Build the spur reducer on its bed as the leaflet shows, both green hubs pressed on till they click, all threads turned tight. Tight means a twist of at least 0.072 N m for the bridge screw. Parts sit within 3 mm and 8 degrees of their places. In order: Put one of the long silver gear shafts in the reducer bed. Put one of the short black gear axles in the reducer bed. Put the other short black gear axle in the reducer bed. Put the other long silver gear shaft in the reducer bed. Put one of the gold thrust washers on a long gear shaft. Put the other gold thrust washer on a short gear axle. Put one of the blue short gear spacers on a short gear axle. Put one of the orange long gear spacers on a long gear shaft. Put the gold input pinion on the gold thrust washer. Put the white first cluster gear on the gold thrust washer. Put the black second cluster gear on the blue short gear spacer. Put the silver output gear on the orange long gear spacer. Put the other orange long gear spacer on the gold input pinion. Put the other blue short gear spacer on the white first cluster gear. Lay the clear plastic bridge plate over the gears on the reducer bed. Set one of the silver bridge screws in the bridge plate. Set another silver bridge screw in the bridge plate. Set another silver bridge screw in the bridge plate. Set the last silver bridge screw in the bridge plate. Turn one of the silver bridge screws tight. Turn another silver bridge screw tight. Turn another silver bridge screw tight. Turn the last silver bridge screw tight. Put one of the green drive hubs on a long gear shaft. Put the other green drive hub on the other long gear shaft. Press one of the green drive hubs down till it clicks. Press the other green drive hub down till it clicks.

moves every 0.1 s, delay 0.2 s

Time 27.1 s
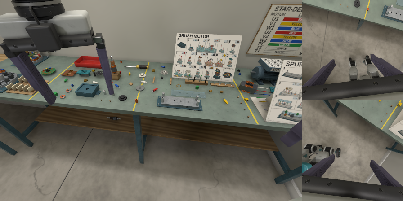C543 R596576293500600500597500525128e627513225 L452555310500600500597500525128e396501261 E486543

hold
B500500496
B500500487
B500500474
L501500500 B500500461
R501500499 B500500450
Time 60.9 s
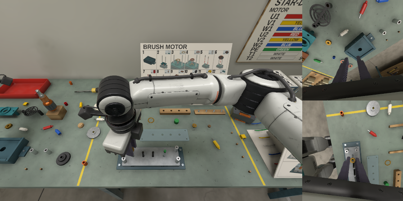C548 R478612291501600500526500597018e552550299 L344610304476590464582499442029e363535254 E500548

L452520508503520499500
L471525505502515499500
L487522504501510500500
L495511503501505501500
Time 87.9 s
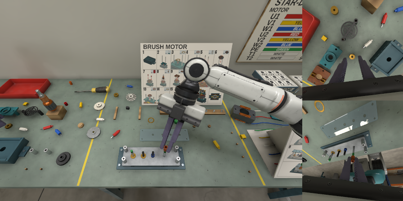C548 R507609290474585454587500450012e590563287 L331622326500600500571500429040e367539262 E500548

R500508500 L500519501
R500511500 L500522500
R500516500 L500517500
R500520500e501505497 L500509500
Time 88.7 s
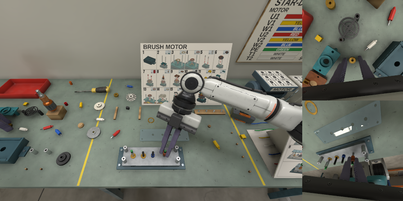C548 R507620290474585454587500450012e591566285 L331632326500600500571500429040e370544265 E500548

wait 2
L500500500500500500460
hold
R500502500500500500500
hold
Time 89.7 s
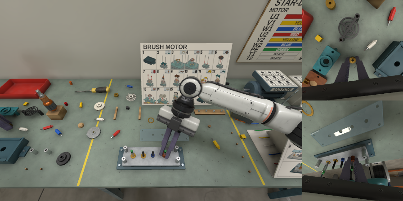C548 R507624290474585454587500450012e590568285 L331632326500600500571500429022e370544265 E500548

R500502500500500500510
hold
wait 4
R500492500 L501493500
R500481500 L502479500500502500500
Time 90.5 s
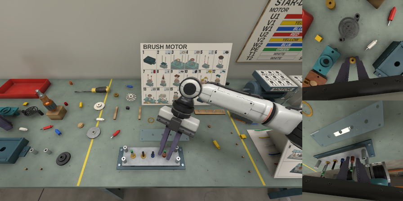C548 R507624290474585454587500450022e590569284 L331632326500600500571500429022e370544265 E500548

R500472500 L508467498500504500500
R501467500501500499500 L519461495500505499500
R512471503504500498500 L532465492500507499500
R532481508507500496500 L545473489499508500500e488486470
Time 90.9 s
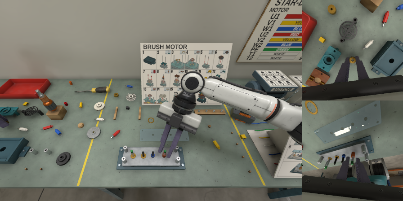C548 R507617290474585454587500450022e591566285 L332624326499600500569500427022e367540261 E500548

R549492512510500494500 L555483487499508500500e491490473
R558500515513500492500 L561491486499509499500
R562503516514500491500 L563496485499509498500
R564503517514500491500 L563498485499509499500
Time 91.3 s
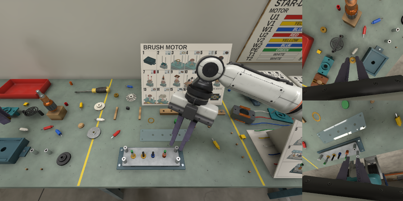C548 R519608293479591464587500450022e599559283 L350612321499600500560501420022e361534248 E500548

R564504516514499492500 L564499485500509499500
R564503516514499492500 L564500484499509499500
R556502515512500492500 L564499484499509499500
R543502511510500493500 L564499485499510499500e505494515
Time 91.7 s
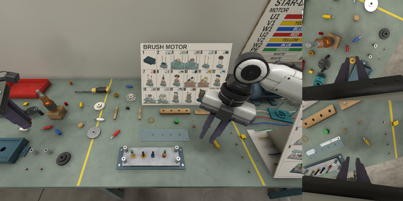C548 R547610300490598484587501450022e616553269 L378610315499600501549501413022e359534242 E500548

R527501507506500495500e511490484 L563500485499510498500
R512500503e505495493 L563499486499509499500
Re501499499 L563499485499509499500
R500501500500500500500 L563499485499509499500
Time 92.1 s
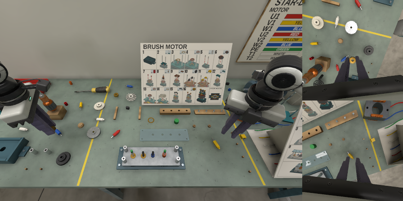C548 R567610305500600499587500450022e624548257 L405609308499600500536501407022e361532249 E500548

L563499485499509499500
L563499485500509499500
L562499485500509499500
L562498485500509499500e543492544
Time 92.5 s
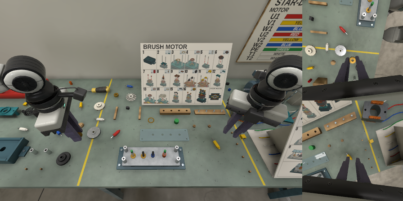C548 R568610306500600500587500450022e624547257 L433609302499600500523500403022e370529265 E500548

L562498486500509499500e548492542
L561499486500508499500e553496538
L553504488499507499500e548501530
L537510491499506499500
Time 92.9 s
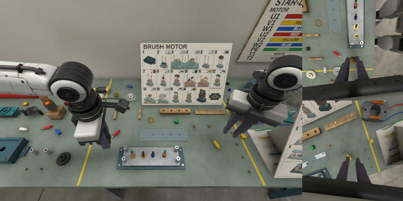C548 R568610306500600500587500450022e624547257 L460608295499600500509500400022e388526285 E500548

R499500500 L521510495500504499500
hold
L501501500
hold
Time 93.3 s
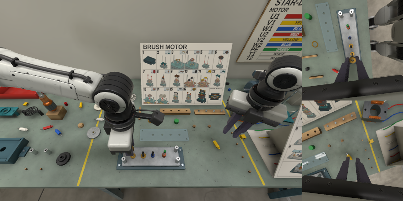C548 R567610306500600500587500450022e624547257 L478611291499600500500500400022e405528295 E500548

hold
L499503500
L499506500
L499508500
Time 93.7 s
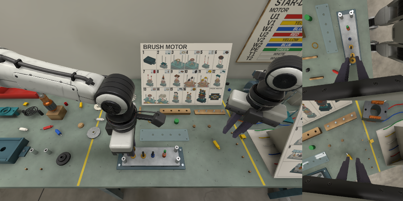C548 R567610306500600500587500450022e624547257 L478611291499600500500500400022e405528295 E500548

L500510501
L500515500
L500520500
L500521500
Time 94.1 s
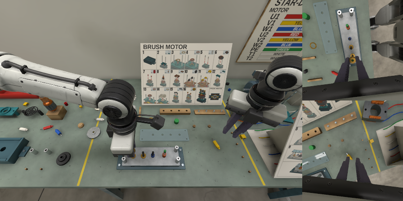C548 R567610306500600500587500450022e624547257 L478616291499600500500500400022e405530295 E500548

L500520500
L500515500
L500509500
L500504500
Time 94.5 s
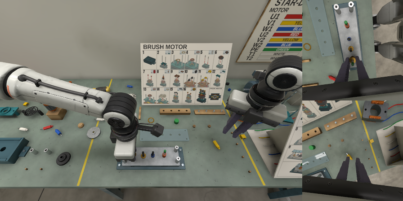C548 R567610306500600500587500450022e624547257 L478625291499600500500500400022e406535296 E500548

L500501500
hold
hold
L500501500500500500510
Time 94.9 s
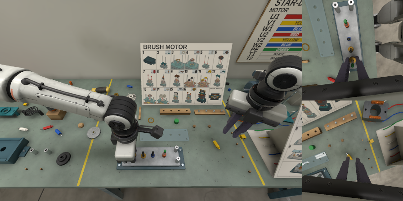C548 R567610306500600500587500450022e624547257 L478626291499600500500500400022e407537296 E500548

L500501500500500500509
hold
hold
L500493500
L500481500
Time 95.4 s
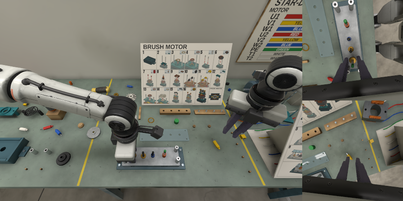C548 R567610306500600500587500450022e624547257 L478626291499600500500500400031e407537296 E500548

L500471500e495482498
L499467500e495477497
L494471508500500500509
L484481521
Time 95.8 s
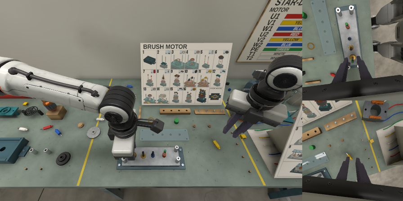C548 R567610306500600500587500450022e624547257 L478617291500600500500500400031e406532295 E500548

L474492534
L467501544
L463507548
L462508549e483505490
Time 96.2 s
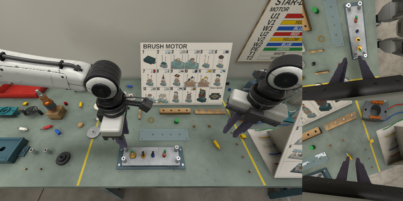C548 R567610306500600500587500450022e624547257 L470609302500600500500500400040e398527291 E500548

L462508549500500500500e489503493
L462508550
L463508550
L463508550
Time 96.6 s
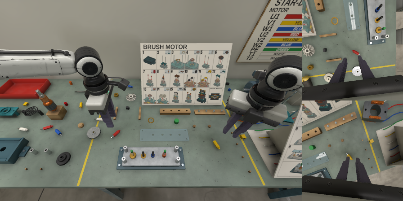C548 R567610306500600500587500450022e624547257 L453613324500600499500499400040e390530287 E500548

L463508549
L463509549
L469511542e514508510
L479515529e514507509
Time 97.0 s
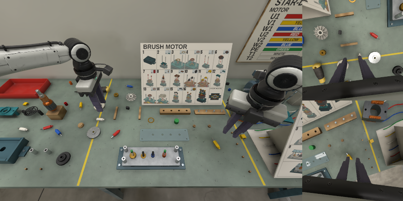C548 R567610306500600500587500450022e624547257 L436617346500600499500499400040e391534287 E500548

L489513517
L497507507
hold
hold
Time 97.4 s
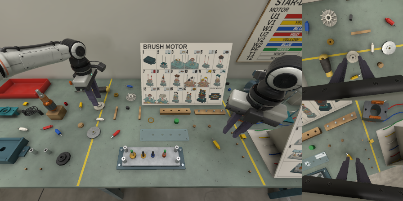C548 R567610306500600500587500450022e624547257 L427622356500600499500499400040e396538291 E500548

hold
L500505499
L500511497
L500515497
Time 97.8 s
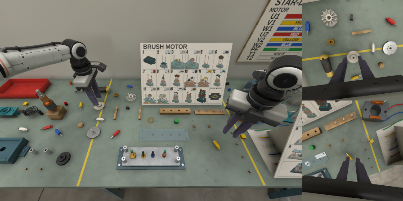C548 R567610306500600500587500450022e624547257 L428622357500600500500500400040e396538291 E500548

L500514499
L500511500
L500508500
hold
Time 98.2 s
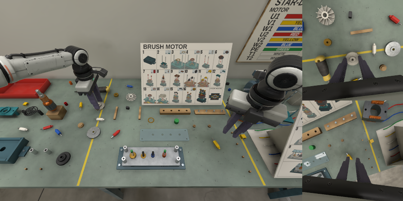C548 R567610306500600500587500450022e624547257 L428628356500600500500500400040e396540291 E500548

hold
L501500500500500500460
hold
L500500500
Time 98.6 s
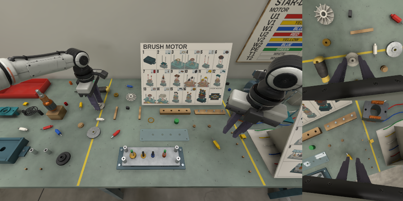C548 R567610306500600500587500450022e624547257 L428630356500600500500500400040e397542291 E500548

hold
hold
hold
L500487500
L502473500
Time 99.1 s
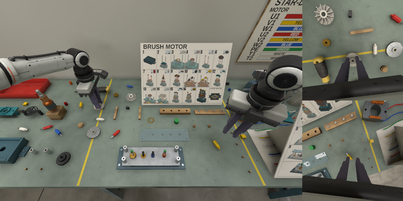C548 R567610306500600500587500450022e624547257 L428630356500600500500500400022e397542291 E500548

L507462497
L513457494e497478498
L522461490e500477499
L531470485
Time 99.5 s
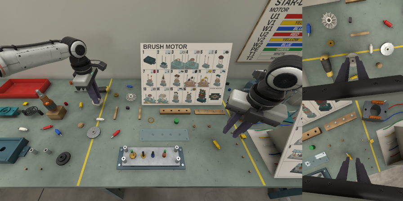C548 R567610306500600500587500450022e624547257 L429620355500600500500500400022e395537290 E500548

L541481480
L548490476
L550496472e513493506
L549499468e515493507
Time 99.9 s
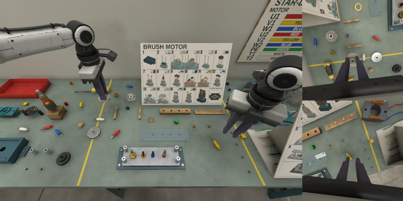C548 R567610306500600500587500450022e624547257 L445606348500600500500500400022e396529290 E500548

L546500463
L542500459
L538500454
L534500451e511496504
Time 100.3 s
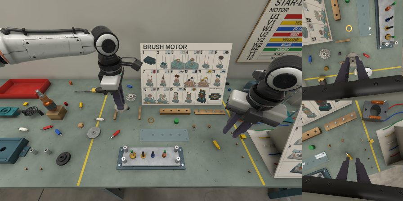C548 R567610306500600500587500450022e624547257 L466605333499600500500500400022e402527293 E500548

L529500449e510493503
L525501447e513495504
L522505446e516499505
L520510449e519502506
